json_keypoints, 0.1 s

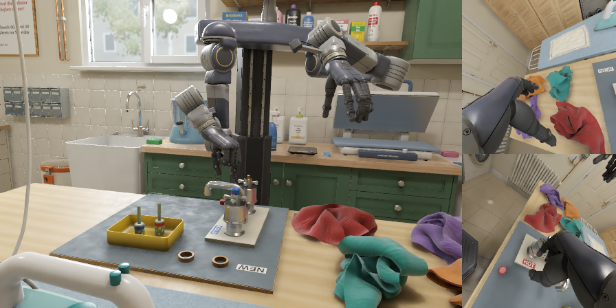R 337 -242 126, 1 0 -100, 60 80 0, 17, tips 16 24 125, 15 69 125, 7 43 74, -10 40 66, -21 39 59. L 545 -16 310, 0 0 -100, -100 0 0, 96, tips 15 12 123, 21 -106 124, 4 -106 125, -13 -107 122, -28 -104 102. Base. Camera 1223 -492 352, -94 28 -18, 28 96 3
{"right": {"points": [336.1, -242.2, 246.0, 326.1, -257.4, 126.0, 348.4, -227.4, 126.1], "thumb": [15.6, 24.1, 124.9], "index": [14.8, 69.4, 125.2], "middle": [6.6, 43.4, 73.8], "ring": [-10.1, 39.9, 65.6], "little": [-21.1, 38.8, 59.2]}, "left": {"points": [545.5, -16.1, 430.1, 487.2, -15.9, 310.3, 603.2, -15.8, 310.0], "thumb": [15.0, 12.0, 123.1], "index": [21.1, -105.6, 124.2], "middle": [4.0, -106.2, 125.3], "ring": [-12.6, -106.9, 121.5], "little": [-28.2, -104.4, 102.2]}, "base": [0.0, 0.0, 0.000]}

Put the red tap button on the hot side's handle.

{"right": {"points": [304.4, -237.2, 208.6, 295.5, -254.5, 88.7, 312.4, -220.7, 88.6], "thumb": [15.5, 24.1, 124.9], "index": [14.5, 69.6, 125.2], "middle": [6.5, 43.6, 73.2], "ring": [-10.2, 40.0, 65.8], "little": [-20.8, 38.7, 59.1]}, "left": {"points": [546.2, -15.8, 429.6, 487.8, -15.6, 309.8, 603.8, -15.5, 309.5]}, "base": [0.1, 0.0, 0.000]}
